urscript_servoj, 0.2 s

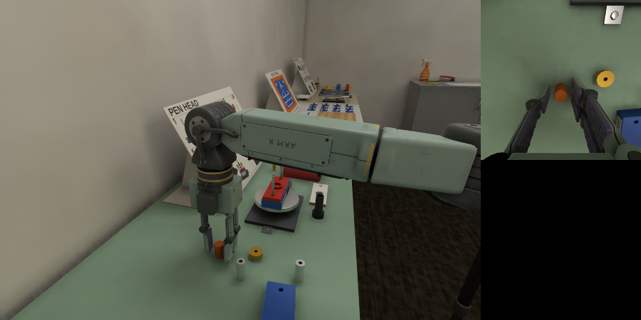R joints -45 97 90 68 83 93 82, 849 122 829, 0 0 -100, -97 25 0, 35. Torso joints 590. Camera 761 541 1186, 9 -92 -38, -100 -9 -2
servoj([-0.7861, 1.6998, 1.5744, 1.1807, 1.4546, 1.6153, 1.4266])
rq_move(181)
set_torso([0.590])

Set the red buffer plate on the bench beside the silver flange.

servoj([-0.7859, 1.7025, 1.5727, 1.1796, 1.4528, 1.6178, 1.4270])
